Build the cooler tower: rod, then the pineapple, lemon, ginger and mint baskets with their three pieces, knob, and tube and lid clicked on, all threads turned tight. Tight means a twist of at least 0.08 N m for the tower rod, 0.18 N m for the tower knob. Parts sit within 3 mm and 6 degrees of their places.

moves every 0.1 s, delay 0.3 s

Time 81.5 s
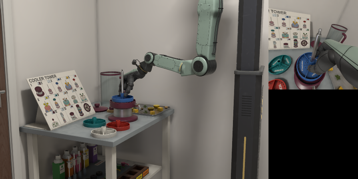C510 R479595780465591477445500584018t519530649i520582650m508553584r487548578e581548710

R531500512502513496500
R539508511503520494500
R541513511503524492500
R539515511502525491500
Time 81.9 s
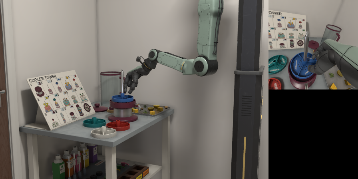C510 R488591785465591479449500586017t519530649i520582650m508552588r487548580e583548708

R537518511502526490500
R535521510501526490500
R534525509500526490500
R532529509499525490500
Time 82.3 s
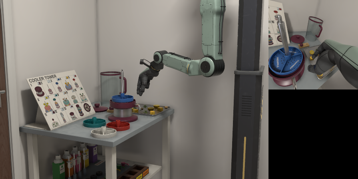C510 R505596791470595493481501598017t519530649i520582650m508552589r487548580e589548701

R527529508499521491500
R520527506499516493500
R511519503499510496500
R504509500
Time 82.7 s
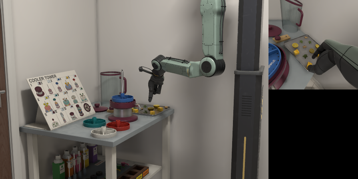C510 R521607795483599502520501598017t519530649i520582650m508552589r487548580e589548702

hold
hold
hold
hold
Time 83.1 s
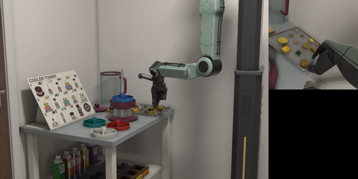C510 R527616797490599503536501593017t519530649i520582650m508552589r487548580e587548705

R496504503500496500500t500499500i500501500
R492509504500491500500t500495500i500504500
R491513505500489500500
R491517505501489500500
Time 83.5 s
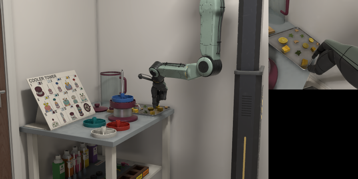C510 R527616797490599503536500593017t519530649i520582650m508552589r487548580e587548705

R493519503501492500500
R497517500
R500510500
hold
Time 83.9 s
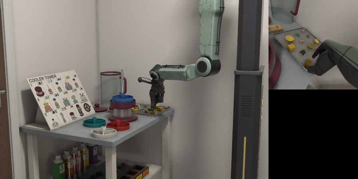C510 R523621799490599502521500598024t519526649i520586650m508552590r487548580e585548706

hold
hold
hold
hold
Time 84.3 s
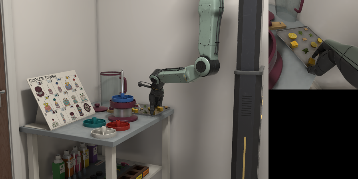C510 R523626799490599502518500598025t519525649i520586650m508552590r487548580e585548707

Rt500506500i500495500
Rt500507500i500493500
Rt500507500i500493500
Rt500502499i501493499
Ri501493499
Ri501494500
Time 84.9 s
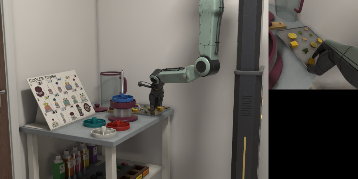C510 R523626799490599502518500598021t519527649i520582651m508552590r487548580e585548707

hold
Rt500501500i500496500
Ri500494500
Ri500498500
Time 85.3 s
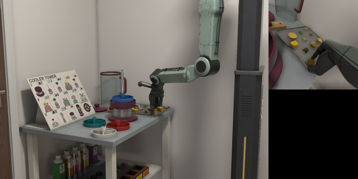C510 R523626799490599502518500598016t519528649i521574650m508552590r487548580e585548707

Rt501505499i501496498m500500498r500500499
Rt501507499i501495498m500499496r500500496
R500496499t500509499i501494498
R500489500m500500496r500500496
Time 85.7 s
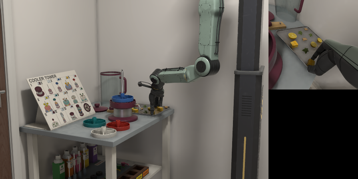C510 R523626799490599502518500598014t519528649i521571651m508552590r487548580e585548707

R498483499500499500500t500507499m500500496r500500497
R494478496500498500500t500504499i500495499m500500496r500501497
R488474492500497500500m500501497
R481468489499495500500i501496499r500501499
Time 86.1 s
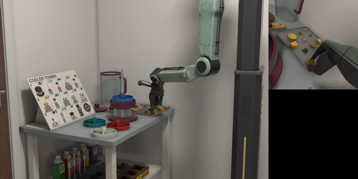C510 R523624799490599502518500598011t519530649i521570650m508552586r487548576e585548706

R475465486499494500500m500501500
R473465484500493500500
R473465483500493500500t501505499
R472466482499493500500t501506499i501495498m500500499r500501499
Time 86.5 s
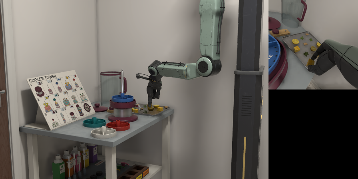C510 R518612796490599501513500599012t519530649i521570650m508553581r487549573e586548705

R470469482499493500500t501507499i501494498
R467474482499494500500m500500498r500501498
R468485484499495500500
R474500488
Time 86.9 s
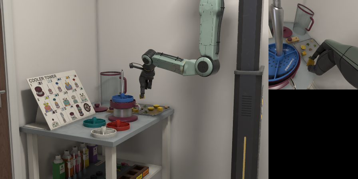C510 R506596788490599501503500600012t519530648i522570650m508553582r487550572e584548707

R484507493
R493505498
R499502500500500501500t501505499i500495499m500500499
Rt501504499i500496499m500500501r500500501
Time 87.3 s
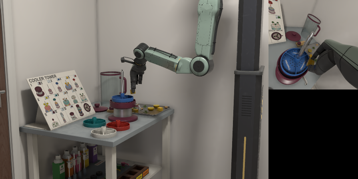C510 R493590781490600500496500600012t520531649i522570650m508553580r487551571e578548710

hold
Rm500500502r500499502
hold
R497503501
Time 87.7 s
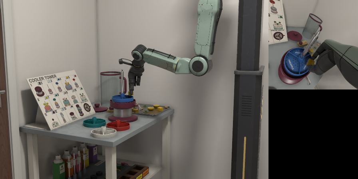C510 R491591780490599499496500600012t520531649i521571650m508553579r487551571e578548710

R494508502
R493512503
R495514502
R497511501
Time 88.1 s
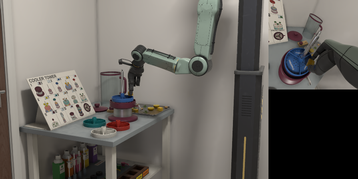C510 R490592780490599499496500600012t520530648i521570650m509553581r487550573e577548710

R499506500
hold
hold
hold
